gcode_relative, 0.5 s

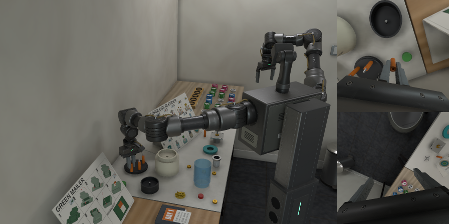R 517 -326 382, 0 0 -100, 0 100 0, 110. L 358 680 110, 0 0 -100, -17 99 0, 15. Base. Camera -1043 1169 1092, 81 -41 -42, -45 -89 0

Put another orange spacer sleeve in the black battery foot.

T2 G91 G1 X44.0 Y-2.2 Z28.9 A0.0 B0.0 C0.0 S0.0
